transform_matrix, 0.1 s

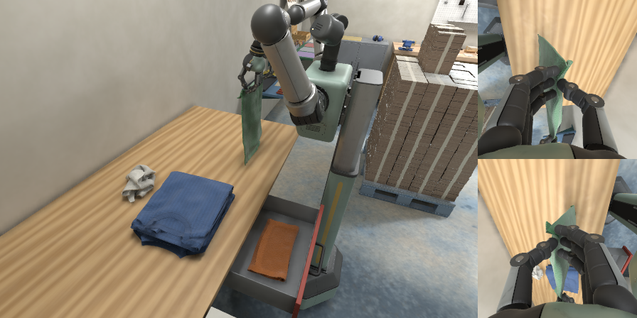R 357 -95 1236, 20 0 -98, -98 -2 -20, 2, tips 0 -8 143, 23 5 144, 0 12 147, -23 5 144. L 354 114 1235, 20 1 -98, 98 2 20, 3, tips 0 8 143, 23 -6 144, 0 -12 147, -23 -7 145. Base. Camera -59 1190 1635, 32 -77 -55, -92 -40 3
right matrix: 0.022 -0.979 0.205 0.357 -1.000 -0.023 -0.004 -0.095 0.008 -0.204 -0.979 1.236; gripper: 0.002; thumb: 0.000 -0.008 0.143; index: 0.023 0.005 0.144; middle: 0.000 0.012 0.147; ring: -0.023 0.005 0.144
left matrix: -0.026 0.980 0.199 0.354 1.000 0.024 0.012 0.114 0.007 0.199 -0.980 1.235; gripper: 0.003; thumb: 0.000 0.008 0.143; index: 0.023 -0.006 0.144; middle: 0.000 -0.012 0.147; ring: -0.023 -0.007 0.145
base: 0.000 0.000 0.000

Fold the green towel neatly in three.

right matrix: 0.022 -0.975 0.223 0.385 -1.000 -0.023 -0.003 -0.095 0.009 -0.222 -0.975 1.202; gripper: 0.000; thumb: 0.000 0.001 0.139; index: 0.023 0.004 0.144; middle: 0.000 0.003 0.144; ring: -0.023 0.004 0.144
left matrix: -0.025 0.976 0.218 0.382 1.000 0.024 0.010 0.114 0.005 0.218 -0.976 1.201; gripper: 0.000; thumb: 0.000 0.000 0.139; middle: 0.000 -0.003 0.144; ring: -0.023 -0.005 0.144
